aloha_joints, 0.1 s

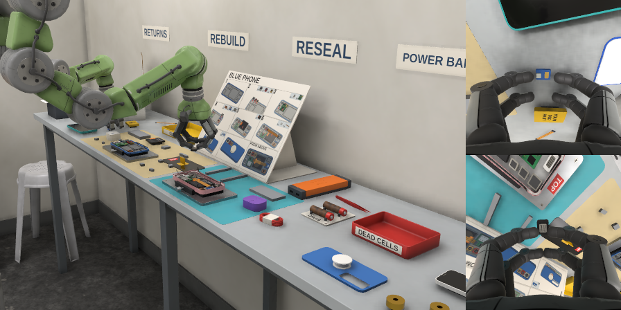R joints 1 -15 55 74 133 138 -1, 497 -182 83, 11 9 -99, -64 77 0, 11, tips 18 -13 131, 18 14 131, -18 7 129, -18 -7 128. L joints 36 13 38 43 40 -107 -100, 522 486 2, 14 -2 -99, 15 99 0, 28, tips 18 22 130, 18 -22 131, -18 -22 131, -18 22 131. Torso joints 739. Base. Camera -260 -1421 485, 56 78 -28, 81 -58 0
[0.627, 0.233, 0.667, 0.747, 0.696, -1.875, -1.747, 0.22, 0.018, 0.022, 0.130, 0.018, -0.022, 0.131, -0.018, -0.022, 0.131, -0.018, 0.022, 0.131, 0.020, -0.258, 0.967, 1.290, 2.315, 2.416, -0.025, 0.09, 0.018, -0.013, 0.131, 0.018, 0.014, 0.131, -0.018, 0.007, 0.129, -0.018, -0.007, 0.128, 0.739, 0.000, 0.000, 0.000]

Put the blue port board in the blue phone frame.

[0.627, 0.232, 0.668, 0.749, 0.696, -1.874, -1.747, 0.21, 0.018, 0.020, 0.130, 0.018, -0.020, 0.131, -0.018, -0.021, 0.131, -0.018, 0.020, 0.131, 0.020, -0.258, 0.967, 1.289, 2.315, 2.416, -0.025, 0.00, 0.019, -0.009, 0.128, 0.017, 0.007, 0.128, -0.018, 0.007, 0.129, -0.018, -0.008, 0.128, 0.739, 0.000, 0.000, 0.000]
